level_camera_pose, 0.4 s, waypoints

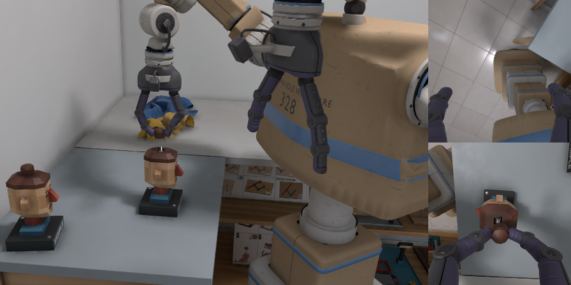R -108 324 863, 0 100 0, -100 0 4, 17, tips 0 -17 146, 0 17 146. L 101 201 514, 0 100 0, -46 0 89, 126, tips 0 75 146, 0 -74 147. Base. Camera 1299, 2 37 93, 100 -4 0
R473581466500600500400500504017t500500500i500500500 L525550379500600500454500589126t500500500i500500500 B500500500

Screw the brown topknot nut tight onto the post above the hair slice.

R474584466501600500400501495003t500515494i500476489 L525550378500600500454500589126
